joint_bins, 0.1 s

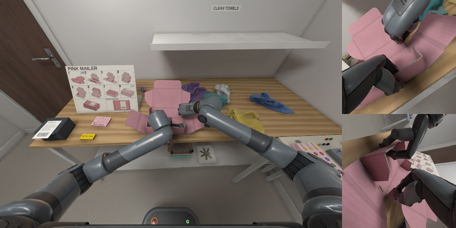R joints 35 49 -46 107 57 -40 -47, 628 -76 56, 62 4 -79, 2 100 6, 0, tips 17 41 123, 24 53 125, 6 45 64, -14 43 57. L joints 29 28 -52 114 15 -86 66, 514 8 19, -10 -11 -99, -100 3 9, 0, tips 16 -35 123, 24 -48 122, 6 -49 123, -13 -49 121. Torso joints 606. Base. Head 0 46. Camera 128 0 563, 70 0 -72, 0 -100 0

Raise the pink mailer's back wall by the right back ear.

128 128 128 128 128 128 128 0 128 128 128 128 128 128 128 128 128 128 128 128 128 128 128 128 128 128 128 0 128 128 128 128 128 128 128 128 128 128 128 128 128 128 128 128 128 128
